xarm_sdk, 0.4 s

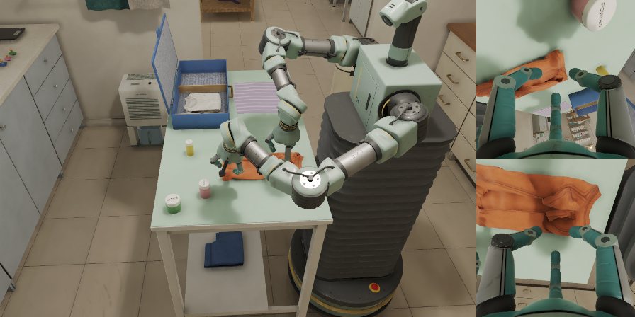R 375 51 960, 3 -23 -97, -92 39 -12, 50, tips 0 -33 147, 28 17 147, -28 16 147. L 569 91 949, 8 -42 -90, 99 17 1, 50, tips 0 33 146, 29 -16 146, -29 -16 146. Base. Camera 573 1094 1855, -3 -75 -66, -100 4 -1
right.set_servo_cartesian([374.9, 50.8, 959.9, -173.2, -11.5, -114.2])
right.set_gripper_position(298)
right.move_thumb(0.0, -33.1, 146.9)
right.move_index(28.5, 16.6, 146.6)
right.move_middle(-28.5, 16.2, 146.5)
left.set_servo_cartesian([568.9, 91.3, 949.3, 179.4, 25.4, 99.3])
left.set_gripper_position(299)
left.move_thumb(0.0, 32.8, 146.1)
left.move_index(28.7, -16.3, 146.4)
left.move_middle(-28.9, -16.2, 146.5)
base.move(0.0, 0.0, 0.0)

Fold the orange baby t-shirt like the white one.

right.set_servo_cartesian([358.7, 25.7, 955.8, -176.0, -7.0, -124.8])
right.set_gripper_position(301)
right.move_thumb(0.0, -32.9, 146.9)
right.move_index(28.7, 16.4, 146.8)
right.move_middle(-28.6, 16.2, 146.5)
left.set_servo_cartesian([513.1, 86.7, 947.3, 184.4, 22.0, 114.6])
left.set_gripper_position(301)
left.move_thumb(0.0, 32.9, 146.1)
left.move_index(29.0, -16.4, 146.5)
left.move_middle(-29.0, -16.2, 146.4)
base.move(-0.2, -0.2, 0.0)
